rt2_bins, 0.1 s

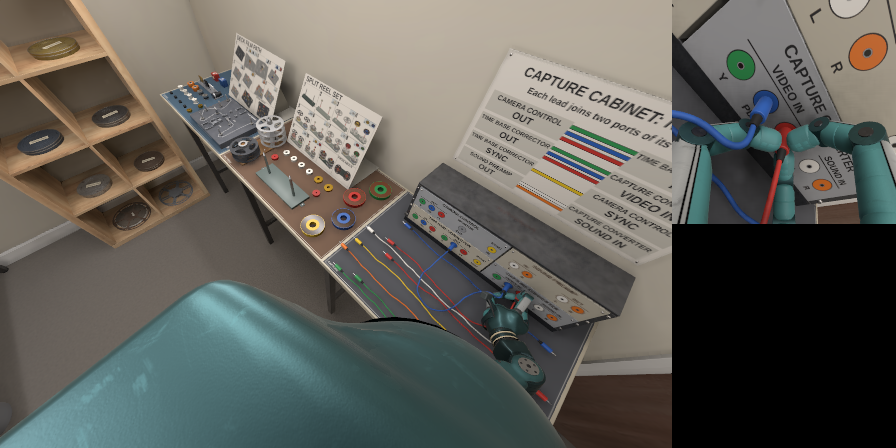R 591 -197 918, 98 -7 -17, 2 -87 49, 8, tips 0 -12 134, 10 6 134, -11 6 135. Base. Camera 74 48 1614, 40 37 -84, 68 -73 0

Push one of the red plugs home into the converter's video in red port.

0 126 129 128 128 128 128 255 128 123 131 133 130 133 123 130 133 128 128 128
